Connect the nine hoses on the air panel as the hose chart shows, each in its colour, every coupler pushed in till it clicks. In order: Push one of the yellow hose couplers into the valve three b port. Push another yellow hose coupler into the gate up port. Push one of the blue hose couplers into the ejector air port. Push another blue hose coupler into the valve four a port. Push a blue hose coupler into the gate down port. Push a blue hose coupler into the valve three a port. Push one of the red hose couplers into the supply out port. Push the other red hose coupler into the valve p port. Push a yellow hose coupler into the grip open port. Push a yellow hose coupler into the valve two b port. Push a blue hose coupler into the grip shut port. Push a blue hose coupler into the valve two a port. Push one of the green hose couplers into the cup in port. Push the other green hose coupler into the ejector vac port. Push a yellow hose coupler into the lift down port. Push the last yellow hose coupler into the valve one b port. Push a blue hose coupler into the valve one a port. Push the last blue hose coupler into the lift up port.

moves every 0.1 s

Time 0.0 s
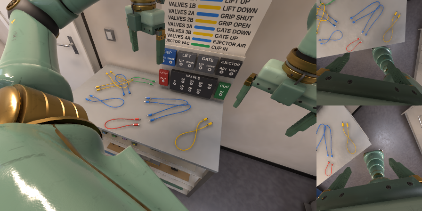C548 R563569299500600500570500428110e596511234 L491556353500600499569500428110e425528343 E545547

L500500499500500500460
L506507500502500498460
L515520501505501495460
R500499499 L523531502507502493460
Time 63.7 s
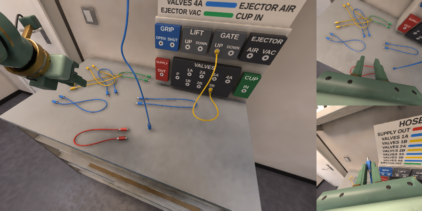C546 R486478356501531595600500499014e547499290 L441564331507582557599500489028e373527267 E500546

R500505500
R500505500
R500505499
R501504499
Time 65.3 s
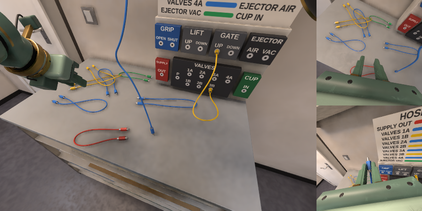C546 R486484356501531595600500499014e549502292 L441564331507582557599500489028e373527267 E500546

R500499498
hold
hold
hold
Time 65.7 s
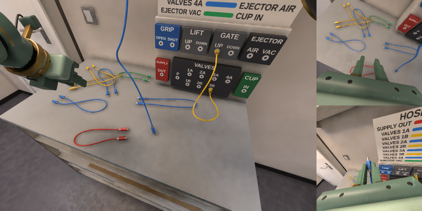C546 R486484356501531595600500499014e549502292 L441564331507582557599500489028e373527267 E500546

hold
hold
hold
hold
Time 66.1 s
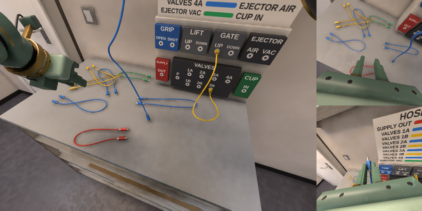C546 R486484356501531595600500499014e549502292 L441564331507582557599500489028e373527267 E500546

hold
hold
hold
hold
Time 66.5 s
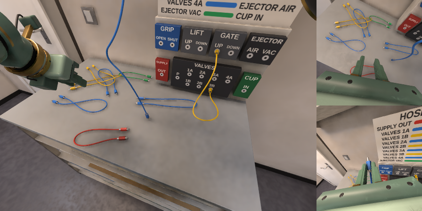C546 R486484356501531595600500499014e549502292 L441564331507582557599500489028e373527267 E500546

hold
hold
hold
hold
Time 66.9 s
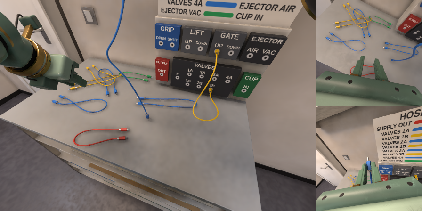C546 R486484356501531595600500499014e549502292 L441564331507582557599500489028e373527267 E500546

hold
hold
hold
hold
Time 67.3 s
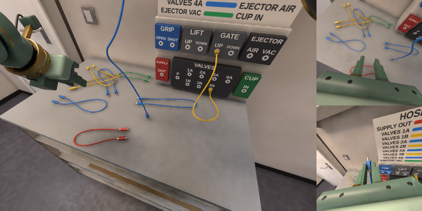C546 R486484356501531595600500499014e549502292 L441564331507582557599500489028e373527267 E500546

hold
hold
hold
hold
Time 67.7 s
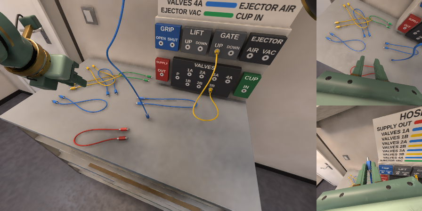C546 R486484356501531595600500499014e549502292 L441564331507582557599500489028e373527267 E500546

hold
hold
hold
hold
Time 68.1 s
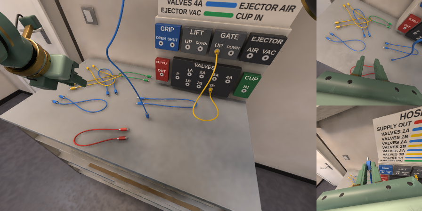C546 R486484356501531595600500499014e549502292 L441564331507582557599500489028e373527267 E500546

hold
hold
hold
R504515491496501500500
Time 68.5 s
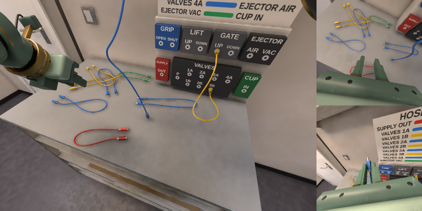C546 R486484356501531595600500499014e549502292 L441564331507582557599500489028e373527267 E500546

R508531481493502500500
R512541476491502500500
R514548474489502500500
R518551474487503500500
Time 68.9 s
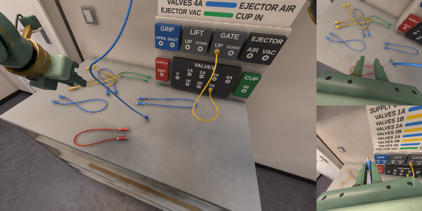C546 R491501346502541591600501497014e557505295 L441564331507582557599500488028e373527267 E500546

R521551476486504500500
R525551479486504500500
R530550483486504500500
R535548488486504501500
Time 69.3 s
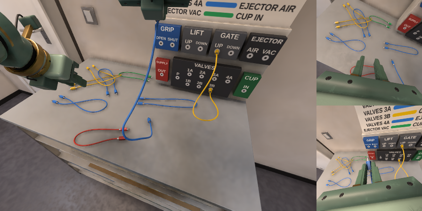C546 R501523337507558581600500492014e569506295 L441564331507582557599500488028e373527267 E500546

R537545491486504501500e534517502
R540543494487504501500e535521501
R541541497487504501500e538524499
R540537499488504501500e534525497
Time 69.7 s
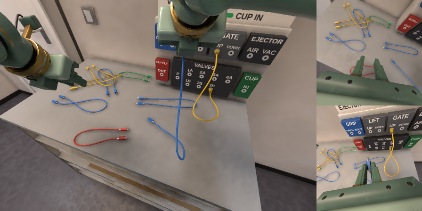C546 R518542335509572568599500487014e585515295 L441564331507582557599500488028e373527267 E500546

R536533499490504501500
R530528499491504501500
R524522499493503501500
R514513499496501500500
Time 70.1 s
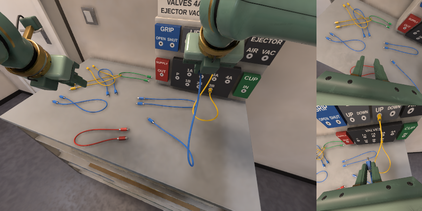C546 R532555335511581558598500481014e597524292 L441564331507582557599500488028e373527267 E500546

hold
hold
hold
hold
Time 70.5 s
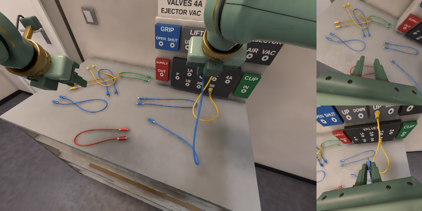C546 R533557335511582557598499482014e598525292 L441564331507582557599500489028e373527267 E500546

hold
hold
hold
hold
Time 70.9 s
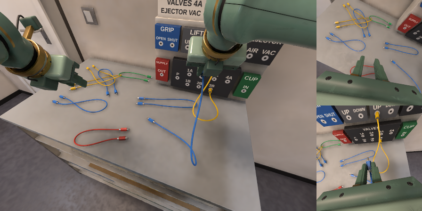C546 R533557335511582557598500482014e598525292 L441564331507582557599500489028e373527267 E500546

hold
hold
hold
hold
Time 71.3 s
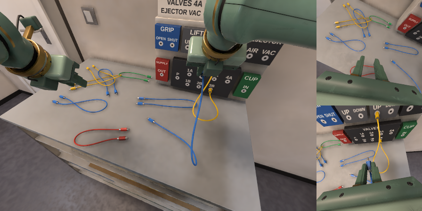C546 R533557335511582557598500482014e598525292 L441564331507582557599500489028e373527267 E500546

hold
hold
hold
hold
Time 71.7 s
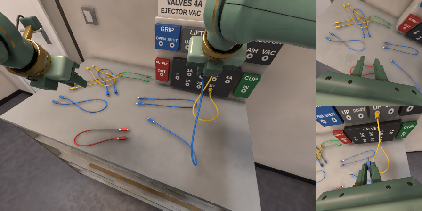C546 R533557335511582557598500482014e598525292 L441564331507582557599500489028e373527267 E500546

hold
hold
L511511503500490500500
L523524506500480500500
L532531508500474500500
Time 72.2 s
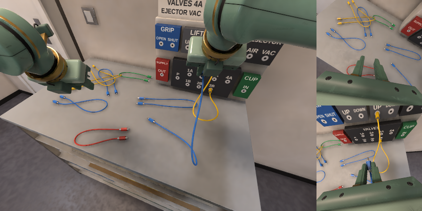C546 R533557335511582557598499482014e598525292 L446569333498582557600500504028e379525275 E500546

L534534508500471500500
R500499499500500501500 L535536508501469500500
L536536507501469499500
L537536506500469499500
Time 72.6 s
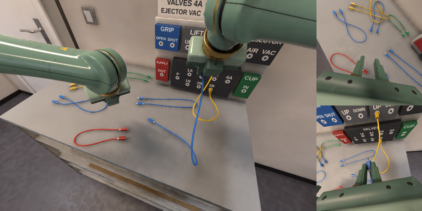C546 R533557335511582557598500481014e598525292 L461585336472582550588500548028e408520296 E500546

L538536506500471500500
L541534504500476500500e574503515
L542529502500482499500e574495504
L540523501501489499500e563498498
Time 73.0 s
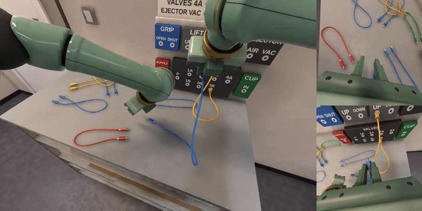C546 R533557335511582557598500481014e598525292 L478601338455581536564501577028e442520302 E500546

L537518501501494498500e548507497
L530514500e534512498
L524510500499500499500
L513505499
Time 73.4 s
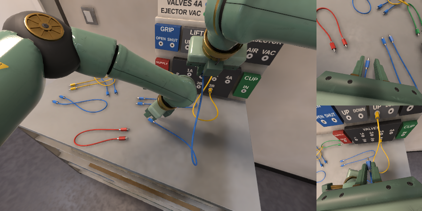C546 R533557335510582557598500481014e598525292 L492607338453582534559500581028e458525301 E500546

L504501499
hold
hold
hold
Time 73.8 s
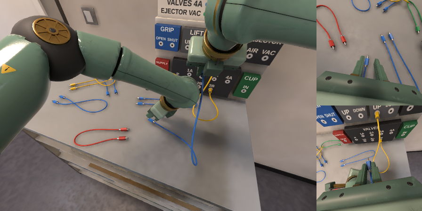C546 R533557335510582557598500482014e598525292 L493608338454582534560500580028e459525301 E500546

hold
hold
hold
L499500500
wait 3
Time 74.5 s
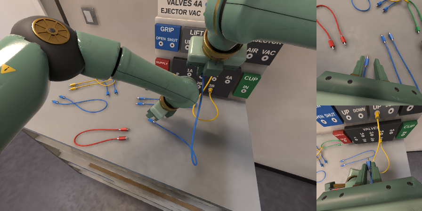C546 R533557335510582557598500482014e598525292 L493608338454582534560500580028e459525301 E500546

L499508498
L499517497
R500500500 L500520498e508509500
L501517498501499500500
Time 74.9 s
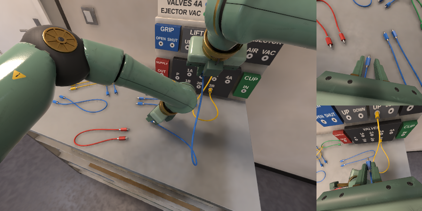C546 R533557335510582557598500482014e598525292 L493614338454582534559500580028e460528301 E500546

L500514498
L500511499
L500506500
hold
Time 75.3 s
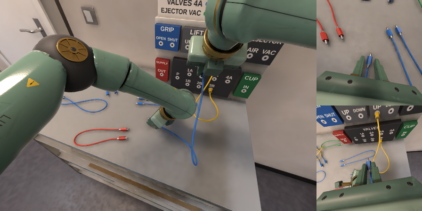C546 R533556335510582557598500482014e598525292 L493619337453582534559500581028e462531301 E500546

hold
L500500499500500500471
hold
hold
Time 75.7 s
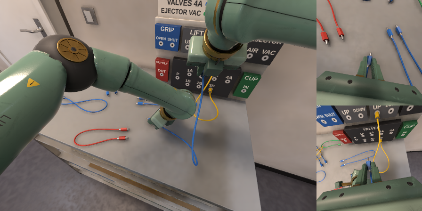C546 R533556335510582557598500482014e598525292 L493619337453582534559500581013e462531301 E500546

hold
R500500499500499500500 L497492501500505500500
R499502497500497500500 L491479502500514500500
R499504495500494500500 L486467501500522500500
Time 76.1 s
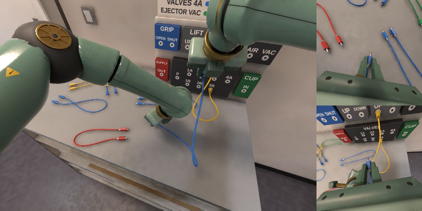C546 R533557334508582557599500485014e598526292 L490613338459582541570500571013e457527301 E500546

R498505495500493500500 L482459499500527500500
R499506495500494499500 L481454498499528500500
R499506495500493499500 L480451496499528501500
R499506495500493500500 L479449493500527501500
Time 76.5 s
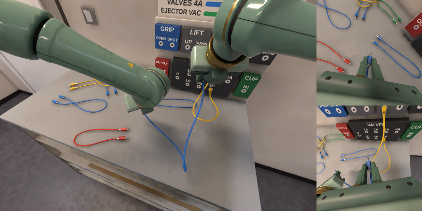C546 R532560332503582558600500496014e601530291 L482592337480582554594500535013e434511299 E500546

R499506495500494500500 L479450490500524500500
R499505496500494500500e504513499 L479452489500523500500
R499505496500494500500 L481457490500521501500
R499505496500495500500 L484462492499518501500
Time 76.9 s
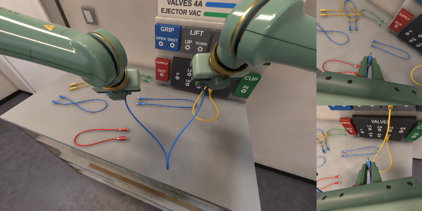C546 R532563331497582558600500505014e603536291 L474572333500582558600500501013e408504289 E500546

R500504496500495500500 L486468493499515501500
R500503497 L490477495500511500500
R500501499500499500500 L496490497500505500500
L499498499
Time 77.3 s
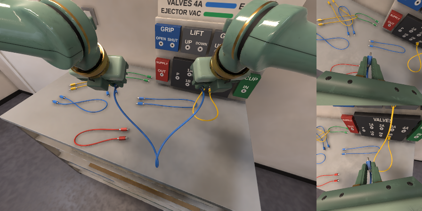C546 R532564330495582557600500509014e605538290 L470564331507582557599500488013e397504282 E500546

hold
hold
hold
hold
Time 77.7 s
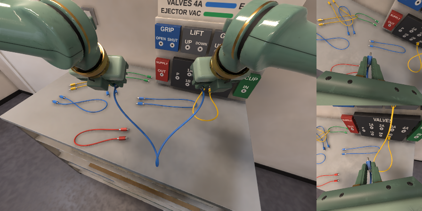C546 R532564330495582557600500509014e605538290 L470564331507582557599500488013e397504282 E500546

B500499496
B500496484
B500493468
B500490453
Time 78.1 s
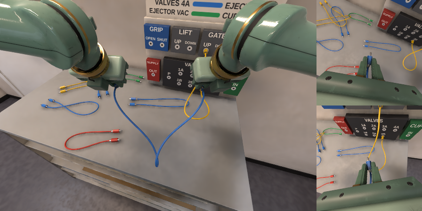C546 R532564330495582557600500509014e602538292 L470564331507582557599500488013e396504280 E500546

B500488441
B500487437
B500486436
B500487442
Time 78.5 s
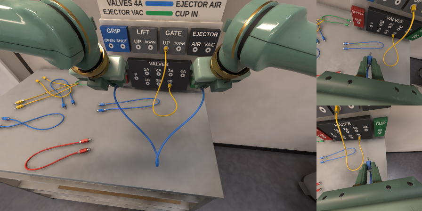C546 R532564330495582557600500509014e602538292 L470564331507582557599500488013e395504280 E500546

B500490452
B500493467
B500496484
hold
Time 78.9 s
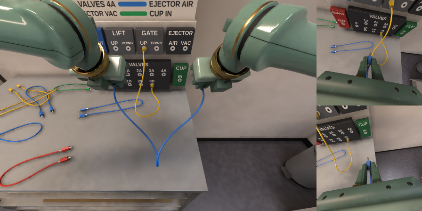C546 R532564330495582557600500509014e604538290 L470564331506582557599500488013e397504282 E500546

hold
hold
hold
R506498505 L514497509500499500500
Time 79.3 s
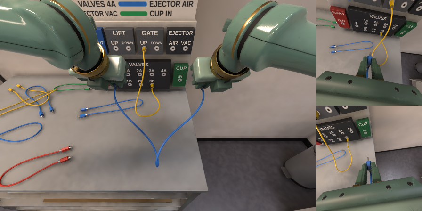C546 R532564330495582557600500509014e605538290 L471564332507582557599500488013e397504282 E500546

R512496512 L528495520500498500500
R517495516 L539494527500497500500
R518494517 L543493529501497500500
R518493519 L543493530501497500500
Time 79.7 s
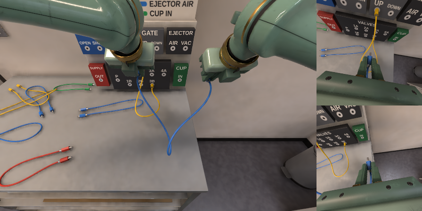C546 R539562338495582557600500509014e608540288 L488562343503582557600501493013e415502290 E500546

R519492520500501500500 L544495531501497499500
R519493520 L544503531501497499500
R519493520 L540512530501497500500
R518494518 L527527528
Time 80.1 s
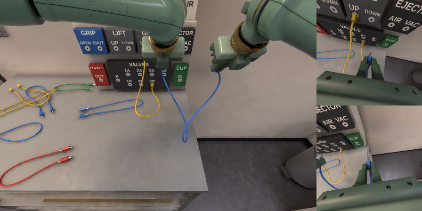C546 R548559347495582557600500508014e610541285 L506566357500582557600501498013e437507297 E500546

R516494516 L513540527
R514494515 L504544528501500499500
R513494514 L500542527
R512495512501501500500 L500536525
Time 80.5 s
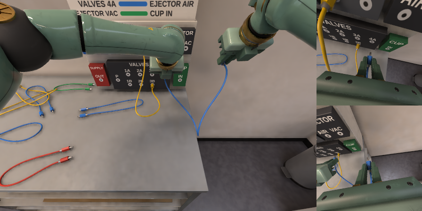C546 R554557353495582557600500508014e611542285 L508584368501582557600500499013e445522302 E500546

R511496510 L499529524
R509496509 L499521522
R507496507 L499514519
R504498504 L499507511
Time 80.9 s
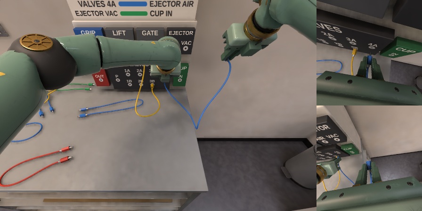C546 R558555357496582557600500507014e611542284 L508593377501582557600500499013e450532304 E500546

L499501504
R500499499
hold
hold
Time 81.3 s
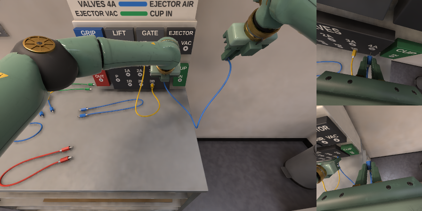C546 R558556357496582557600500507014e612543285 L508593378501582557600500498013e450533304 E500546

hold
hold
L500499499
L501499499
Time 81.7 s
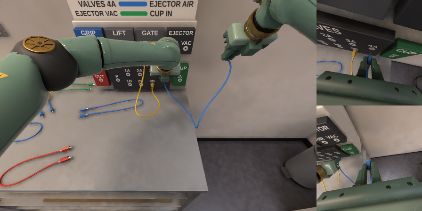C546 R558556357496582557600500507014e612543285 L508593378501582557600500498013e450533304 E500546

hold
hold
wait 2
L500499501
L500499504501501500500
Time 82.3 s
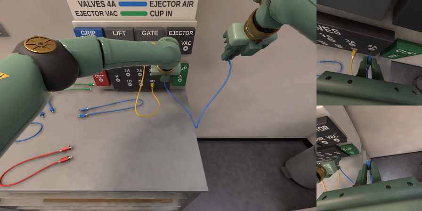C546 R558556357496582557600500507014e612543285 L508593379501582557600500498013e451533304 E500546

L501499505502501500500
L501498505
L500498505
L500499505
